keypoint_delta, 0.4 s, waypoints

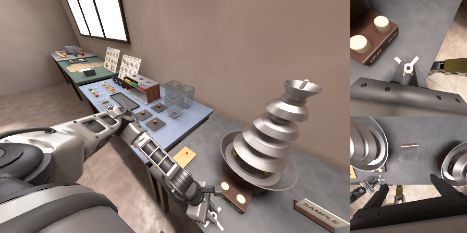R 445 212 48, 0 100 0, 85 0 -52, 110. L 142 552 116, 59 77 -26, -40 -1 -92, 23. Base. Head 31 38. Camera 574, 0 61 79, 100 0 0

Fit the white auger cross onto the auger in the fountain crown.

R500500500 L500500499508500522490500481 B500500500
